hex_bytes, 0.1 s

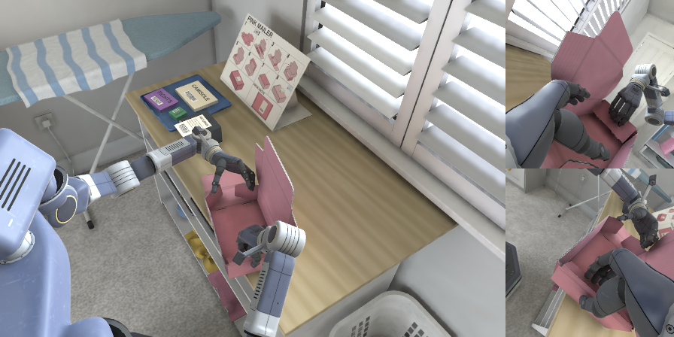R -17 950 580, -7 100 -5, -50 1 86, 29, tips 13 26 124, 21 70 125, 4 70 125, -12 71 121, -28 71 109. L -70 914 804, 2 19 -98, -97 25 3, 94, tips 15 8 124, 21 -101 125, 4 -102 125, -12 -102 121, -26 -102 104. Base. Camera 1773, -1 72 69, 100 1 0

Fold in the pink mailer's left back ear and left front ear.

800800800800800800BE48008008008008008008008008008008008008008008008038087F97C7807804058800800800800800800800800800800800800800800800800800800
